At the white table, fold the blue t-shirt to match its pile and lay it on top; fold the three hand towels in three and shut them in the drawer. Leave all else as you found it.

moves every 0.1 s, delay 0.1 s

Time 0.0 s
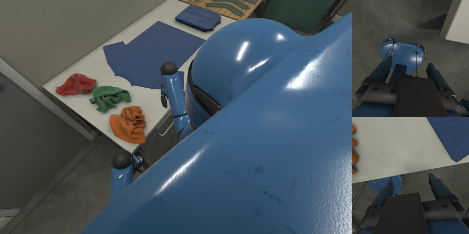C560 R496681385500600500558500582094e518645312 L454700289500600500558500582094e462648210 E445560

hold
B500499500
B500496500
B500493500
B501489500
B501485500
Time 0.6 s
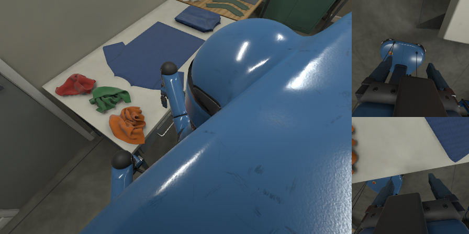C560 R496681385500600500558500582094e518645313 L455700290500600500558500582094e462648211 E445560

B501482500
B500479500
B501475500
B501471501
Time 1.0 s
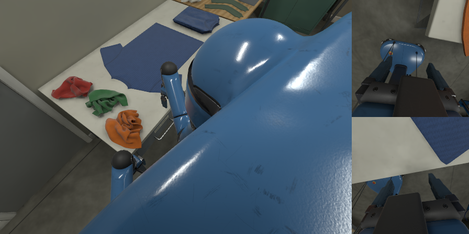C560 R496681385500600500558500582094e519645313 L455700290500600500558500582094e463648212 E445560

B501468501
B501466500
B502463500
B502459500
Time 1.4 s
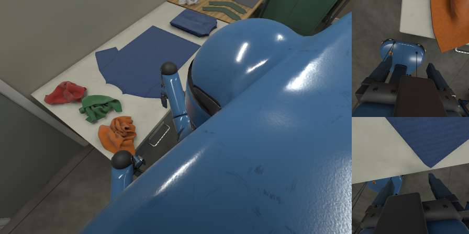C560 R496681385500600500558500582094e519645314 L454700289500600500558500582094e463648212 E445560

B501456501
B501455501
B502453500
B502450500
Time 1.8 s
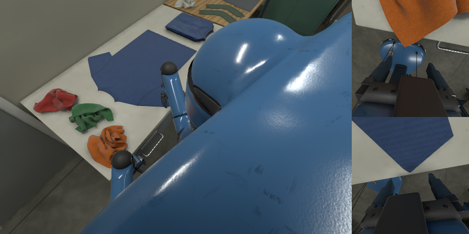C560 R496681385500600500558500582094e519645314 L454700289500600500558500582094e463648213 E445560

B502448501
B502446501
B502444500
B502443500
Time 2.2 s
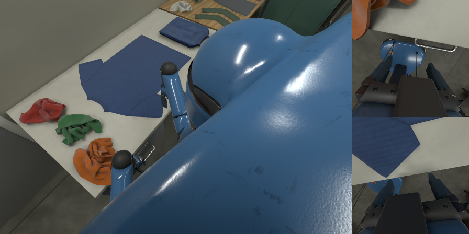C560 R496681385500600500558500582094e520645315 L455700290500600500558500582094e464648213 E445560

B502442501
B502441501
B502440500
B503440500
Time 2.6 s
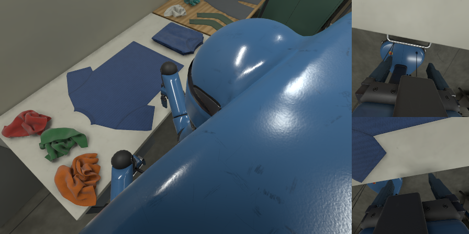C560 R496681385500600500558500582094e519645315 L454700290500600500558500582094e464648213 E445560

B503440501
B502440501
B502439501
B502439500
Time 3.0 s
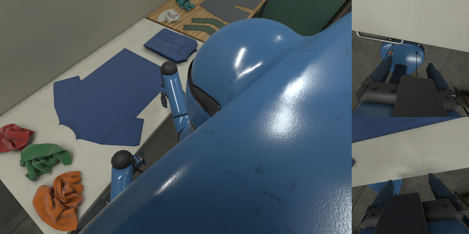C561 R496681385500600500558500582094e520645315 L454700289500600500558500582094e464648213 E445560

B502441500
B502442501
B502442501
B502443500
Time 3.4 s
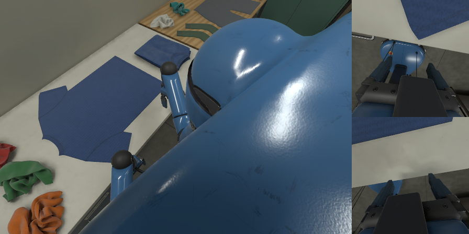C561 R496681385500600500558500582094e519645314 L454700289500600500558500582094e463648213 E445560

B502445500
B502447501
B502448501
B502451500
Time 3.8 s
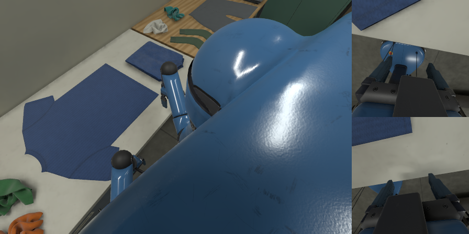C561 R496681385500600500558500582094e519645314 L454700289500600500558500582094e463648212 E445560

B502453500
B502455501
B502457501
B502461500
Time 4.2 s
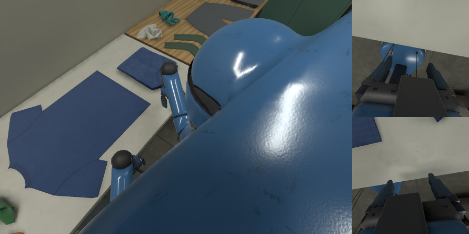C561 R496681385500600500558500582094e519645314 L454700289500600500558500582094e463648212 E445560

B501463500
B501466500
B501469500
B501473500
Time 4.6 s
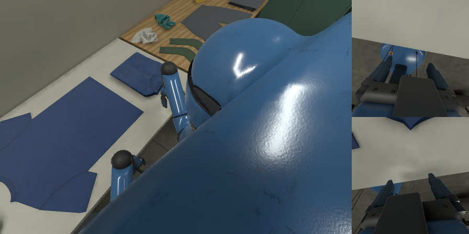C561 R496681385500600500558500582094e518645313 L454700289500600500558500582094e462648211 E445560

B501476501
B501479501
B501483500
B500486500
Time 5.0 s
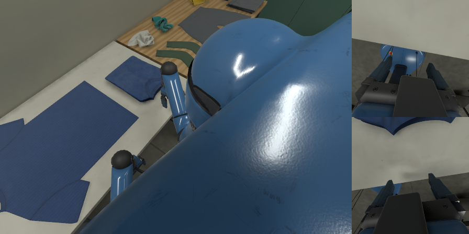C561 R496681385500600500558500582094e518645312 L454700289500600500558500582094e462648211 E445560

B500490500
B500493500
hold
hold
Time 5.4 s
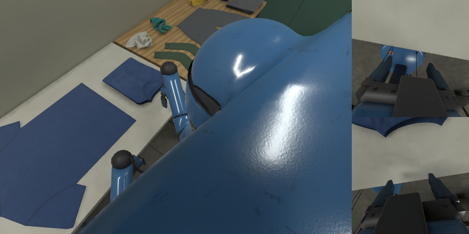C561 R496681385500600500558500582094e517645312 L454700289500600500558500582094e461648210 E445560

hold
hold
hold
hold
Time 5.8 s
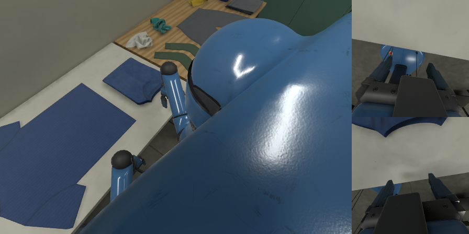C560 R496681385500600500558500582094e518645312 L454700290500600500558500582094e462648210 E445560

E505499
E524496
E554492
E588487
